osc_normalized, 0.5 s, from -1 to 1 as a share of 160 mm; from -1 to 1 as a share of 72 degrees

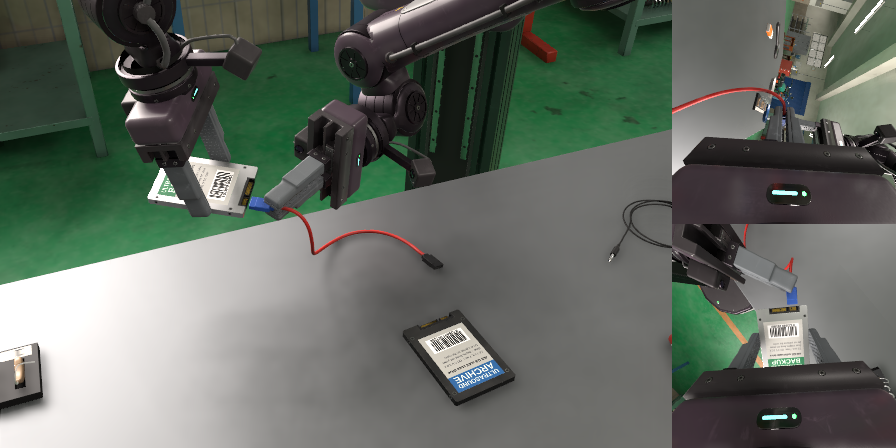R 545 -102 129, -19 14 -97, 95 27 -15, 69. L 531 -28 110, 97 -23 -8, 11 11 99, 5. Camera 1036 267 560, -70 -32 -64, -41 91 0

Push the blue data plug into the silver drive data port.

[0.000, 0.000, 0.000, 0.000, 0.000, 0.000, -0.08, 0.025, -0.069, 0.008, -0.003, 0.006, 0.002, 1.00]
